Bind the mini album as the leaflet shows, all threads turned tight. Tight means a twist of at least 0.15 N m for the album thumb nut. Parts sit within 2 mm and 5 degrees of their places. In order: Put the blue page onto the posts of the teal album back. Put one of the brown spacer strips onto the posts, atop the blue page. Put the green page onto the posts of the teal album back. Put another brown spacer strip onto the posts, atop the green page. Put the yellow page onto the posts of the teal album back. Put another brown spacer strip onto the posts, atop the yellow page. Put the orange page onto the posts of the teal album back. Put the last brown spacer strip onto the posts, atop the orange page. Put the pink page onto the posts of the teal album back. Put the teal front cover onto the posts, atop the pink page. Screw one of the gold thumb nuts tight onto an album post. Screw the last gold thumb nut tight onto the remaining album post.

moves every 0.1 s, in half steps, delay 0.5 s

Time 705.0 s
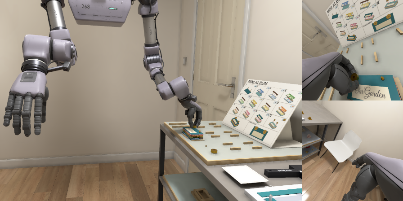C509 R425540396500600500523500403096t515488623i526605624m505606625r484606622l460602603e406491499 L550573532500600501419500441017t516468623i522435625m505437624r489460560l473462554e497496586

L497500500499604502500
L496500499499592502500
L498500499499576502500
L498500499499564502500
L500502500499560502500t502489497i499507498m500503499r500499499l500499499
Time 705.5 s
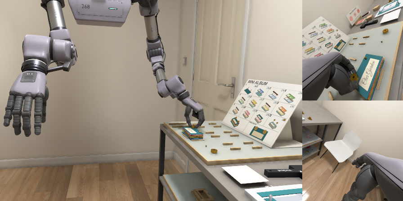C509 R425540396500600500523500403096t515488623i526605624m505606625r484606622l460602603e406491499 L550573532500600501410499545017t515468624i522436625m505438624r488459557l472460551e503483608

L498502499499560502500m500504499
L497500500500560500500t501493498i500506499m500502500
L497500500502560501500t501491498
L497502500502562501500m500503499
L497502500502566501500t501492498m500502499
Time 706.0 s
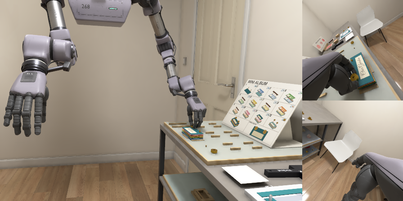C509 R425540396500600500523500403096t515488623i526605624m505606625r484606622l460602603e406491499 L550573533500600501467499594017t515468624i522436625m505438624r488458556l472460551e518474613

L497502500500578503500t501490497i499507498m500503499
L497500500500590503500t501488497
L497500500500604503500t501487496i499508498m500504498
L497502500502614501500t501489497i499507498
L498502499502618501500t501488496i499508498
